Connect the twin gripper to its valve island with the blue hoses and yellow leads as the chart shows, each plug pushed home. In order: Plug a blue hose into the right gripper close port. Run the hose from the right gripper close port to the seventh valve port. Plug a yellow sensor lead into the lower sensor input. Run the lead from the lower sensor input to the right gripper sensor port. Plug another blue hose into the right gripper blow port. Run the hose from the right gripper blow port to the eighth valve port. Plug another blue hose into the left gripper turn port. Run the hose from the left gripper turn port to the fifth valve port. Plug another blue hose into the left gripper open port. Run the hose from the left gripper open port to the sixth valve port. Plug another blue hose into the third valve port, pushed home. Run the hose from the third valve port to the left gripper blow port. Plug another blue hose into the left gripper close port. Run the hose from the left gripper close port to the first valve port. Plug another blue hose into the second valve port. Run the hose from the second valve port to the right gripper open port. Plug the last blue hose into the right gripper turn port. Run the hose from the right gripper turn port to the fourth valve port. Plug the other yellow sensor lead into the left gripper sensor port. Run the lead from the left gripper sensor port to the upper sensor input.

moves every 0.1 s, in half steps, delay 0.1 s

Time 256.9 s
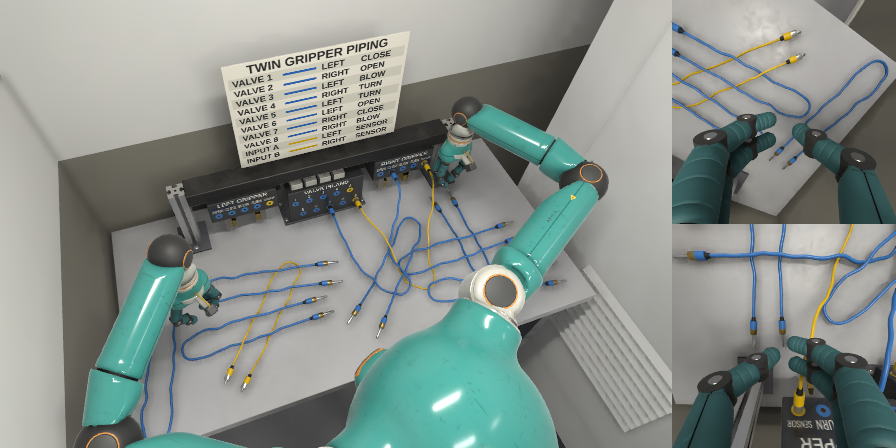C555 R582755462501600499409501458005t500489645i512510647m488511647e636695411 L433736354500600500431500428015t500517646i512484646m488485647e421694283

R500598500t500501499i500500499m500500499
R500582500t500493500i500507500m500507500
R500562500503500500500t500487502i500512501m500511501
R500544500t500489501m500511501
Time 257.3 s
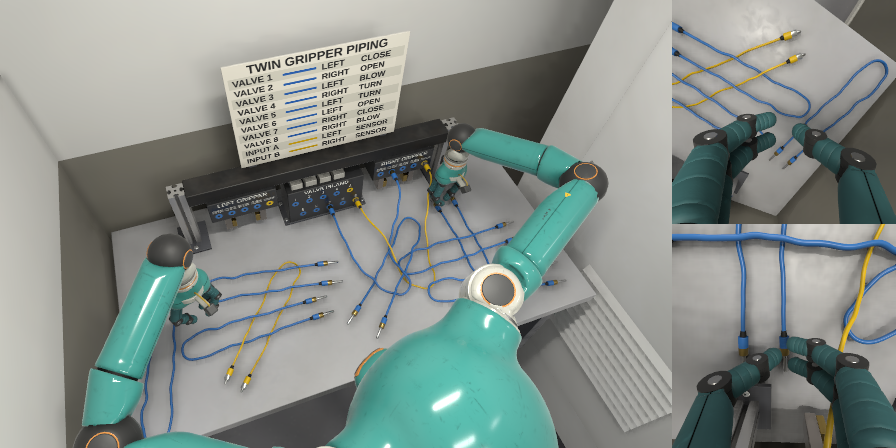C555 R582772462501600500409500457009t500487644i512513646m488513646e635695412 L433736354500600500431500428015t500517646i512484646m488485647e421694283

R500524500m500509501
Rt500497500
Rm500504500
R500500500m500502500
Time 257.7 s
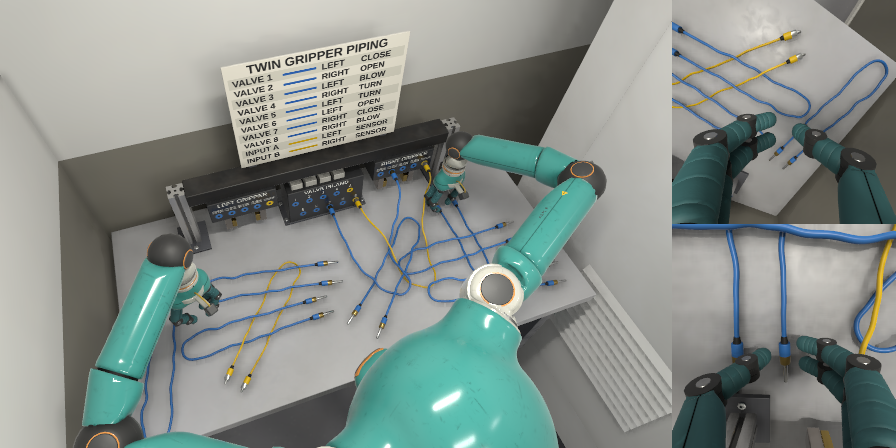C555 R582776462500600501409500457026t500478645i512521646m488523647e634695412 L433736354500600500431500428015t500517646i512484646m488485647e421694283

hold
R500506500t500503500i500497500m500496500
R498514501498500501500m500495500
R498520501m500495500
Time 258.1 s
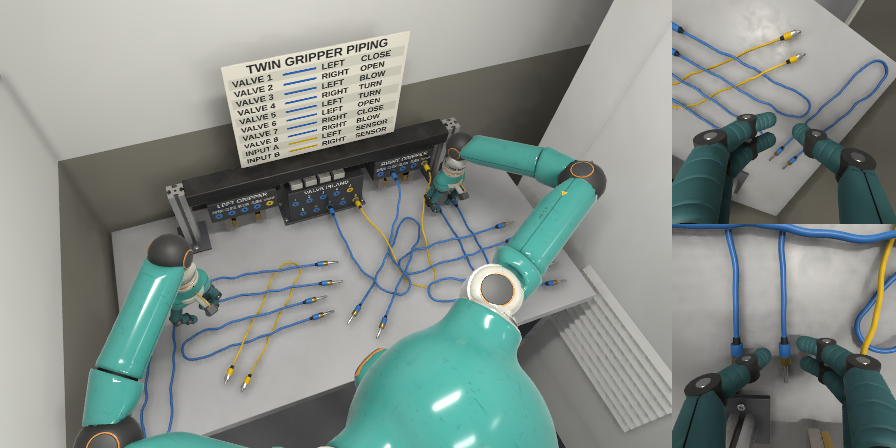C555 R582777462500600500409500458024t500479645i512519646m488522647e634695412 L433736354500600500431500428015t500517646i512484646m488485647e421694283

R498524501t500502500m500499500
R500522500t500506498i500495499m500496499
R500520500t500500501i500500501m500498500
R500516500t500498500i500501500
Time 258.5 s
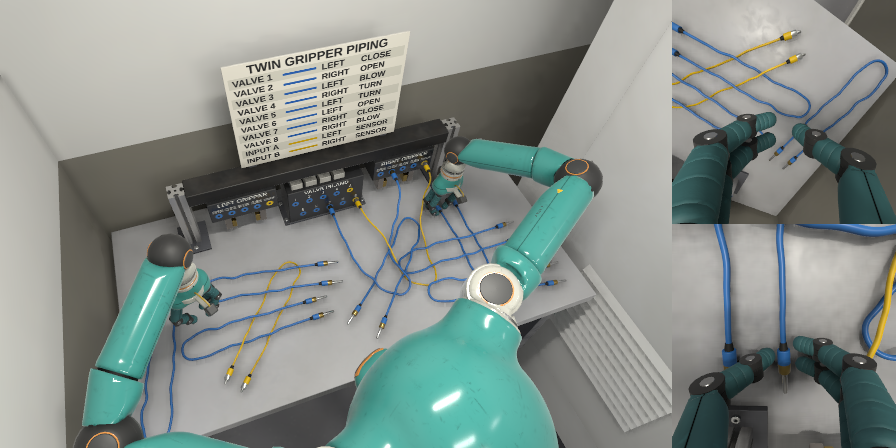C555 R581782462499600500410499457016t500484645i512516646m488518646e633695414 L433736354500600500431500428015t500517646i512484646m488485647e421694283

Rt500497501
Rt500503501i500496501m500496501
Rt500503501i500496501
Rm500496500
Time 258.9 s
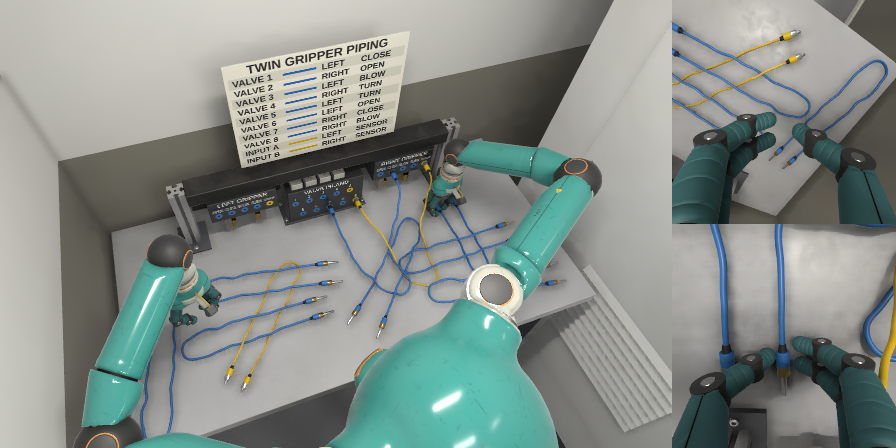C555 R581782462499600500410500457015t500484645i512515647m488516647e632695414 L433736354500600500431500428015t500517646i512484646m488485647e421694283

Rt500505500i500494500m500494500
Rt500505500i500494500
Rt500499500i500494500m500499500
Rt500504499i500497499m500496499
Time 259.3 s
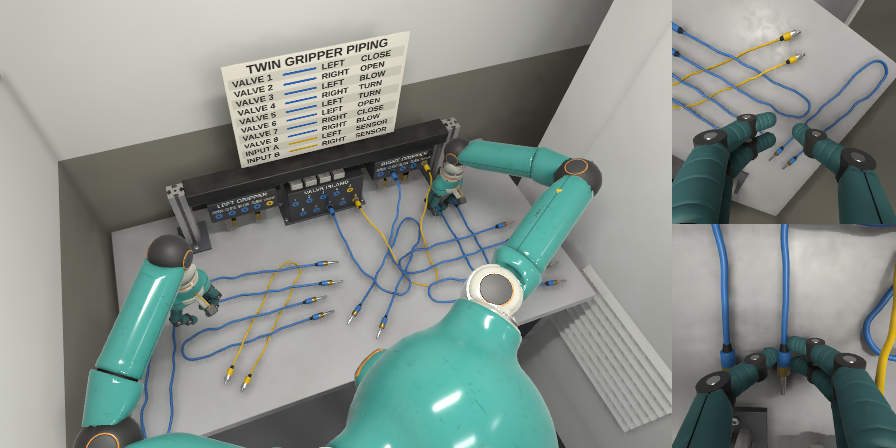C555 R581782462499600500410500457009t500486646i512511647m488513647e632695414 L433736354500600500431500428015t500517646i512484646m488485647e421694283

R503510500t500509496i500493497m500492497
Rt500515495i500490496m500489496
Rt500515494i500489495m500489495
hold
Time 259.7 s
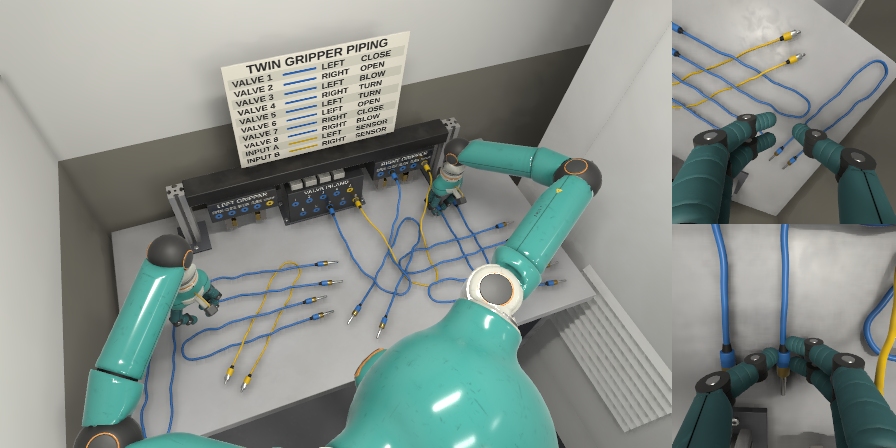C555 R581782462499600500410500457007t500487645i512510647m488511647e632695414 L433736354500600500431500428015t500517646i512484646m488485647e421694283

Rt500516493i500488495m500487495
R502504499t500517493
hold
R500502500i500487494
hold
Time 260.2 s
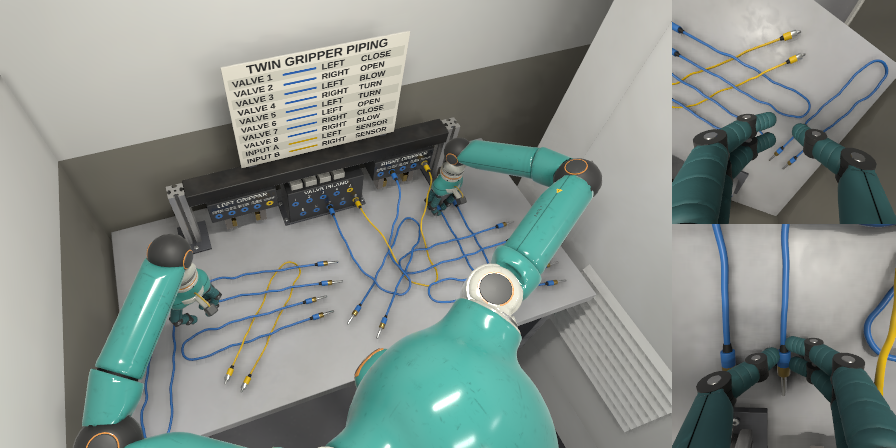C555 R581782462500600500410500457006t500487645i512509647m488512647e632695414 L433736354500600500431500428015t500517646i512484646m488485647e421694283

Rt500516492
hold
Rt500515493i500488495
Rt500508496i500494497m500493497
Rt500499499i500503499m500501499
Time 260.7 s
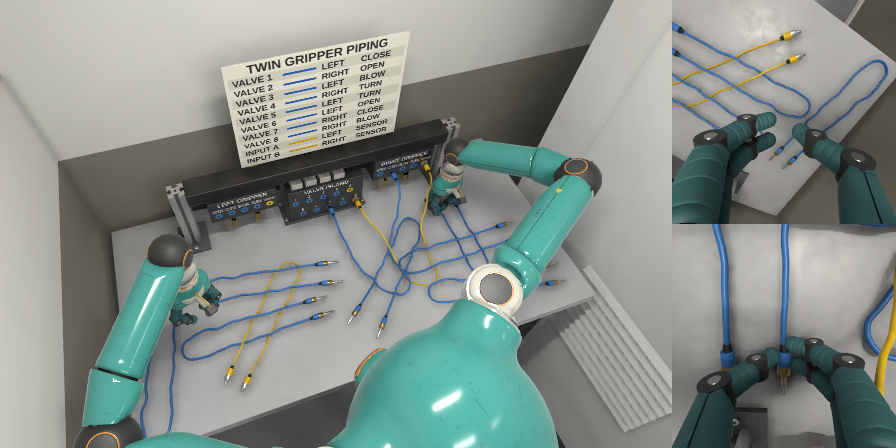C555 R581782462500600500410500457006t500488645i512510647m488512647e632695414 L433736354500600500431500428015t500517646i512484646m488485647e421694283

Rt500495500i500507500m500505500
Rt500495500i500507500m500506500
Rt500495500
Rt500496501m500504500
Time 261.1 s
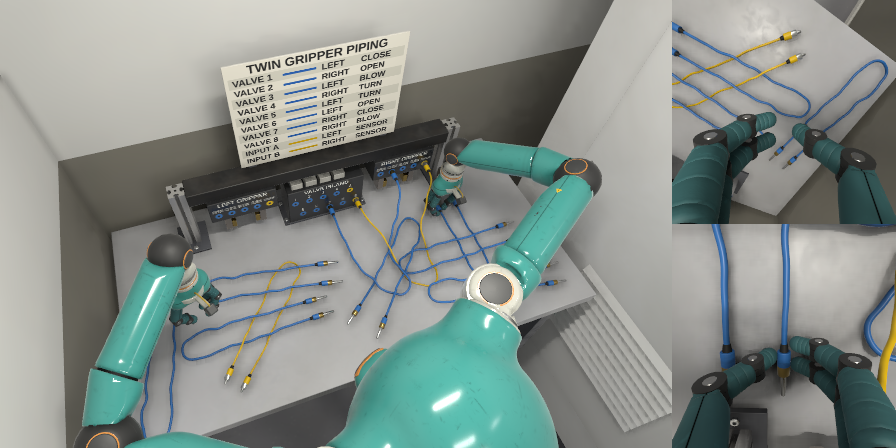C555 R581782462500600500410500457015t500483645i512516646m488516646e632695414 L433736354500600500431500428015t500517646i512484646m488485647e421694283

hold
Rt500497501
Rt500502499i500497499m500497499
Rt500507497i500494498m500493498
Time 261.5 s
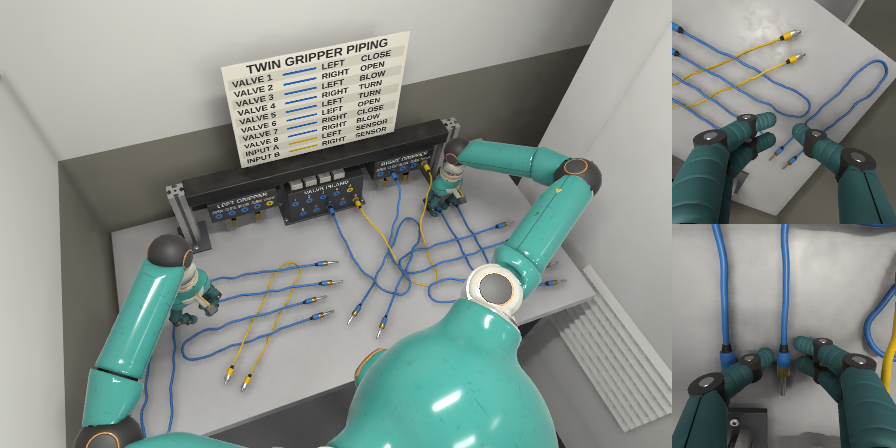C555 R581782462500600500410500457019t500481645i512517646m488518646e632695414 L433736354500600500431500428015t500517646i512484646m488485647e421694283

Rt500512496i500490497m500490497
Rt500513495i500490497m500490497
Rt500510496i500492497m500491497
Rt500510496i500492497m500491497
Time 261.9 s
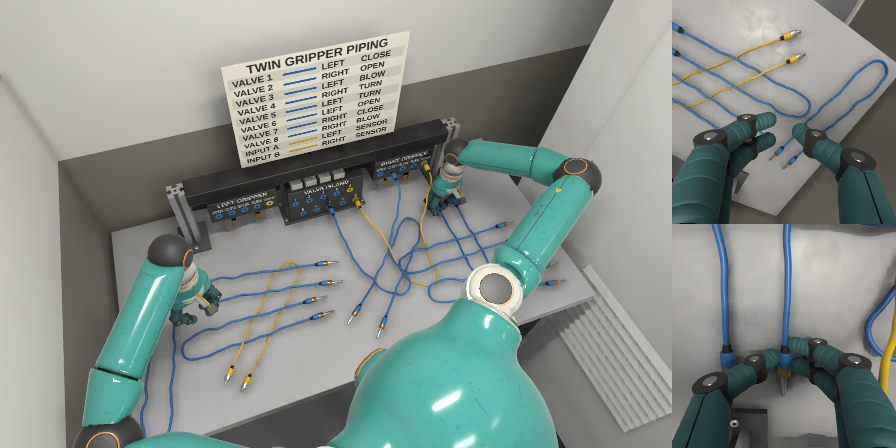C555 R581782462500600500410500457007t500488643i512511645m488513645e632695414 L433736354500600500431500428015t500517646i512484646m488485647e421694283

Ri500491497
Rm500491497
Rt500510496
hold
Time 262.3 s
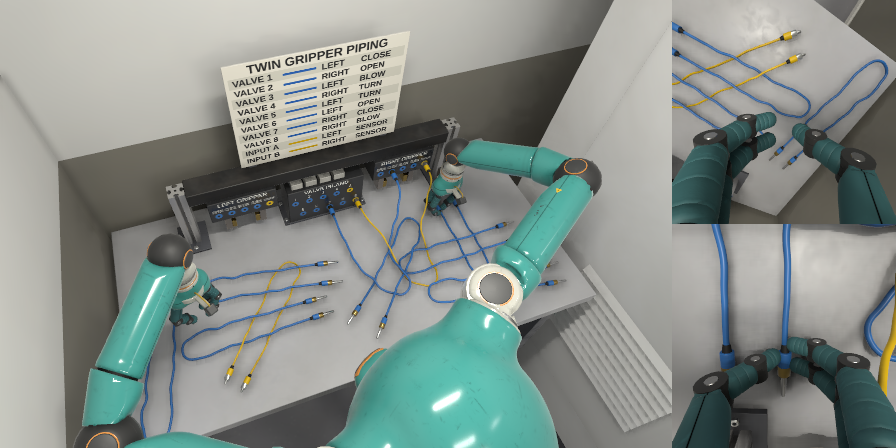C555 R581782462500600500410500457006t500488643i512511645m488512645e632695414 L433736354500600500431500428015t500517646i512484646m488485647e421694283

Rt500511496
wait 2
Rt500511495i500490496m500490496
R500494500t500516492i500487494m500486494
R500472500t500518491i500485494m500484494
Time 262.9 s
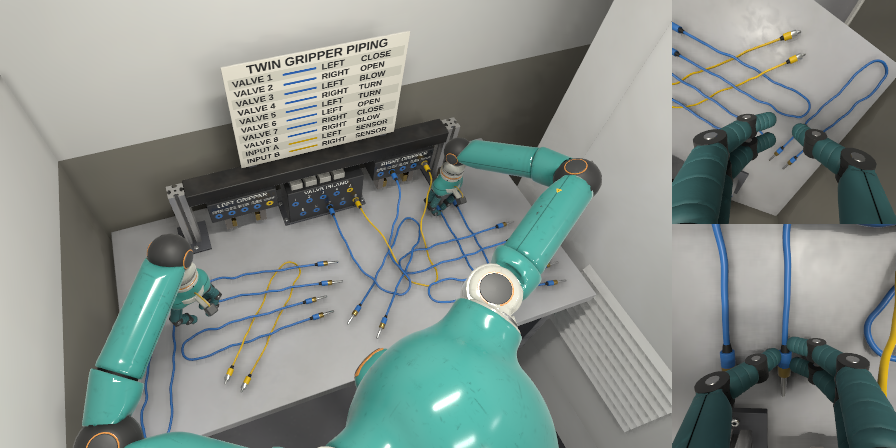C555 R581782462500600500410500457005t500489643i512511645m488512645e632695414 L433736354500600500431500428015t500517646i512484646m488485647e421694283

R500444500
R500416500
R500396500t500518491i500485493m500484493e515506487
R498388501503502500500i500485493
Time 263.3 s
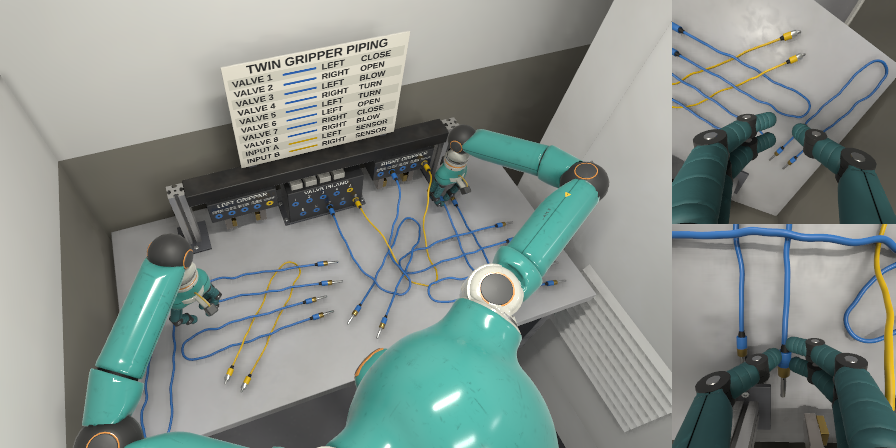C555 R582765462499600500409500458000t500492643i512507644m488510645e636695410 L433736354500600500431500428015t500517646i512484646m488485647e421694283

R493390490511504505500m500485493
R482412464532506514500t500510495i500490496m500491496
R458436451544508518500t500490506i500506504m500506504
R510530517483498493500t500494506i500503504m500503504
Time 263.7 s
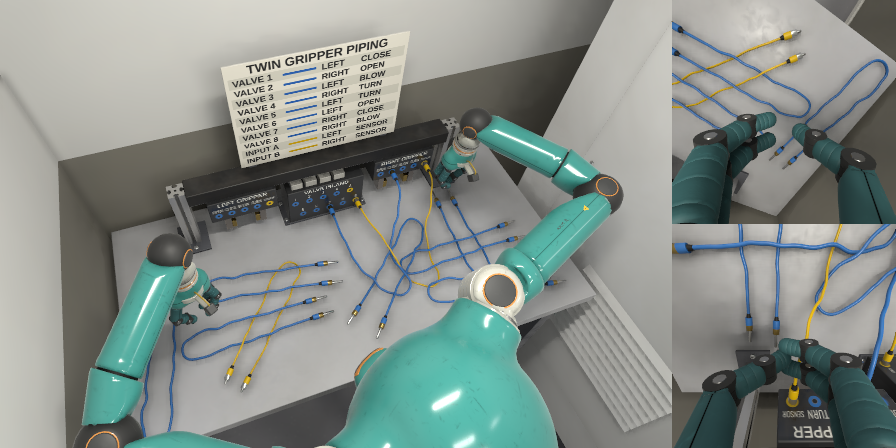C555 R578747458493598517408500461000t500498640i512503643m488504643e642697405 L433736354500600500431500428015t500517646i512484646m488485647e421694283

Rt500496504i500501503m500501503
Rt500501502i500498501m500497501
Rt500506497i500495498m500495498
Rt500515492i500488494m500488494
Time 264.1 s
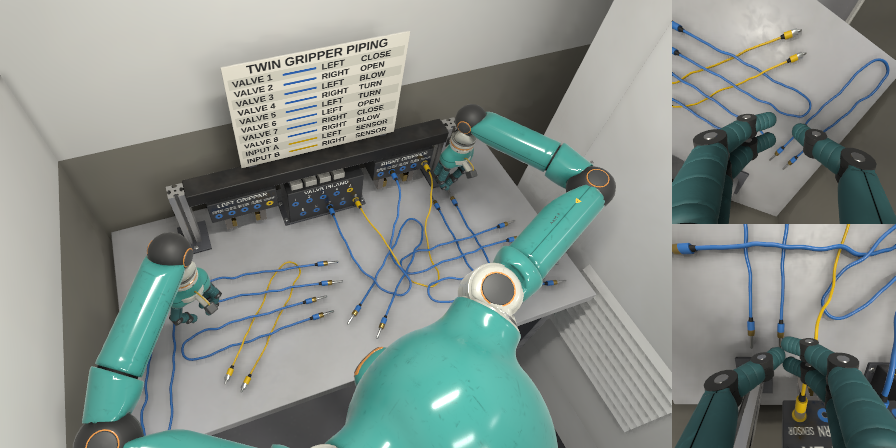C555 R581753462497600504409499459000t500493645i512505647m488505647e638695408 L432736355500600500431500428015t500517646i512484646m488485647e421694283

Rt500522487i500482491m500483491
R501494504t500519489i500485492m500485492
R503472508499500498500t500509495i500493496m500493497
R503480508497500500500t500497500i500503500m500503500
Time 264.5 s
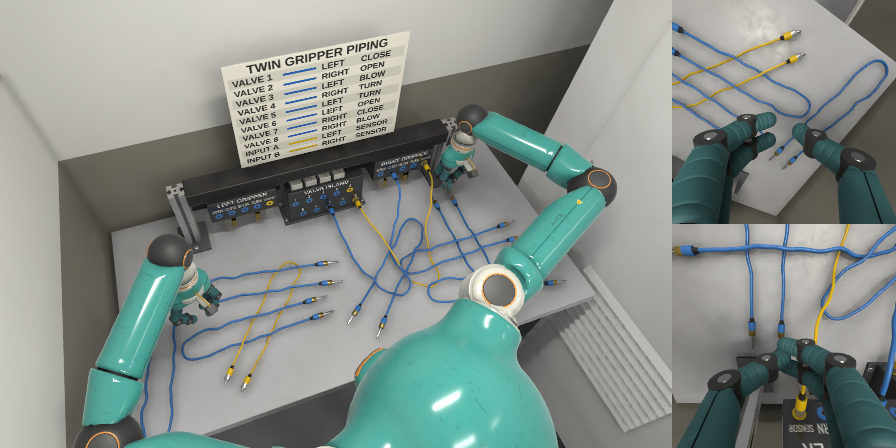C555 R581750462498600504409500459000t500498643i512502645m488502645e638695408 L433736354500600500431500428015t500517646i512484646m488485647e421694283

R500538507496500498500t500492502i500507501m500507501
R500592507495500496500t500493502i500507501m500507501
R499610506e486504515
R501598502499500498500t500492501i500508501m500508501e488506514
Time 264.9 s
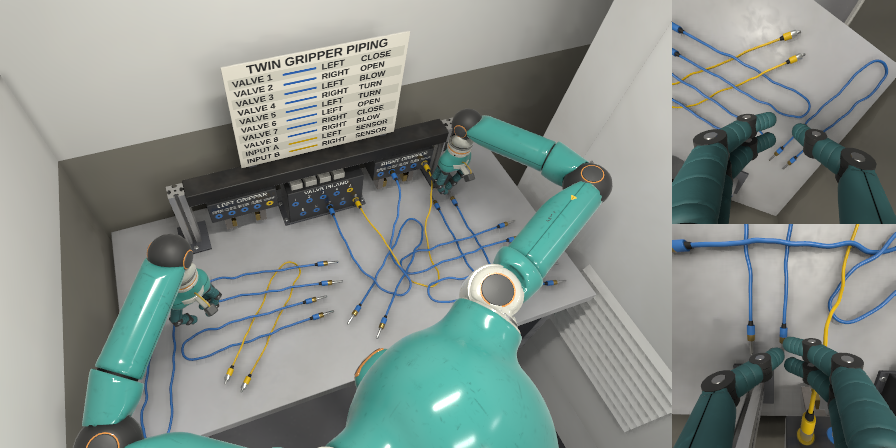C555 R581761463500600501409500459000t500491645i512508646m488508646e636694410 L433736354500600500431500428015t500517646i512484646m488485647e421694283

R502572499t500487501i500512501m500513501
R502546499500500500500t500489500m500514500
R500524500i500507500m500511500
Rm500507500
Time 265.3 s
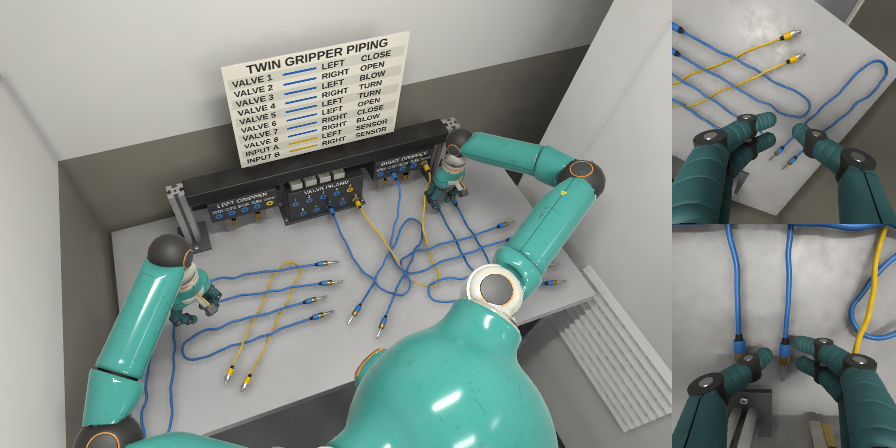C555 R581776463500600500409500459025t500478646i512520647m488522646e633695413 L433736354500600500431500428015t500517646i512484646m488485647e421694283

Rm500504500
hold
R500500500500502500500t500503500i500497500m500499500
R498510501499510498500m500496500
